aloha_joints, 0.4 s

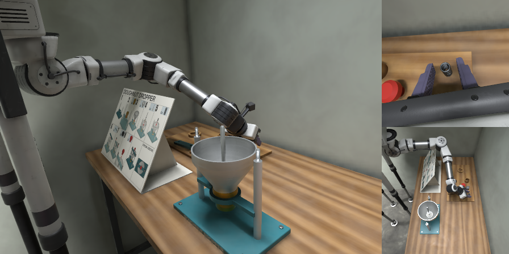R joints -1 90 115 97 144 76 -111, 768 -365 52, 75 -5 -66, -6 -100 0, 40. Torso joints 663. Base. Camera -11 -739 399, 72 62 -31, 63 -77 -8
[-0.016, 1.579, 2.006, 1.688, 2.505, 1.321, -1.936, 0.36, 0.663, 0.000, 0.000, 0.000]

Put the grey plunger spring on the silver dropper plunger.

[-0.012, 1.569, 2.011, 1.670, 2.512, 1.313, -1.936, 0.36, 0.663, 0.000, 0.000, 0.000]
